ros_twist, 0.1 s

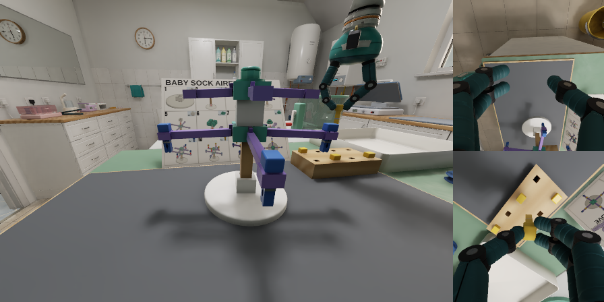R 543 -351 192, -1 0 -100, 72 70 0, 10, tips 0 -13 145, 12 15 146, -12 14 147. L 434 376 311, 0 0 -100, 100 -9 0, 46, tips 0 32 145, 12 -31 147, -12 -31 146. Base. Head -9 20. Camera 200 -14 211, 93 -14 -34, -15 -99 0

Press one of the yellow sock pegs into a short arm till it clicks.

right_twist: {linear: {x: -0.081, y: 0.111, z: 0.139}, angular: {x: 0.08, y: -0.01, z: 1.69}}
right_gripper: {position: 0.000}
right_thumb: {thumb_x: 0.000, thumb_y: 0.000, thumb_z: 0.000}
right_index: {index_x: 0.000, index_y: 0.000, index_z: 0.000}
right_middle: {middle_x: 0.000, middle_y: 0.000, middle_z: 0.000}
left_twist: {linear: {x: 0.000, y: 0.000, z: 0.000}, angular: {x: 0.00, y: 0.00, z: 0.00}}
left_gripper: {position: 0.046}
left_thumb: {thumb_x: 0.000, thumb_y: 0.000, thumb_z: 0.000}
left_index: {index_x: 0.000, index_y: 0.000, index_z: 0.000}
left_middle: {middle_x: 0.000, middle_y: 0.000, middle_z: 0.000}
cmd_vel: {linear: {x: 0.000, y: 0.000}, angular: {z: 0.00}}
head: {pan: 0.00, tilt: 0.00}
